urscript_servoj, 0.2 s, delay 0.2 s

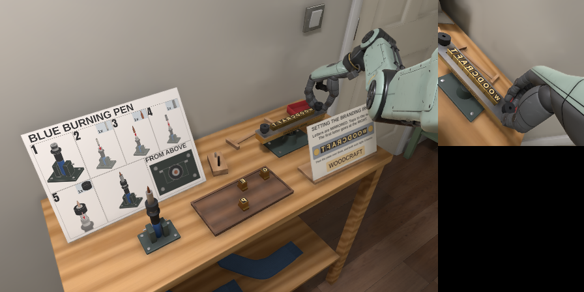R joints 31 50 41 34 -75 -67, 758 -267 941, 0 0 -100, 85 52 0, 23, tips 20 34 149, 31 77 150, 9 75 151, -13 48 80. Torso joints 716. Base. Camera -63 294 1532, 75 -19 -63, -26 -96 -2
servoj([0.5383, 0.8776, 0.7140, 0.5892, -1.3021, -1.1655])
rq_move(203)
set_thumb([0.020, 0.034, 0.149])
set_index([0.031, 0.077, 0.150])
set_middle([0.009, 0.075, 0.151])
set_ring([-0.013, 0.048, 0.080])
set_torso([0.716])
set_base([0.000, 0.000, 0.0000])

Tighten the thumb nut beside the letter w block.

servoj([0.5330, 0.8317, 0.8029, 0.5579, -1.2906, -1.0636])
rq_move(217)
set_thumb([0.020, 0.040, 0.147])
set_index([0.030, 0.070, 0.149])
set_middle([0.008, 0.073, 0.148])
set_ring([-0.013, 0.049, 0.079])
set_base([0.000, 0.000, -0.0001])
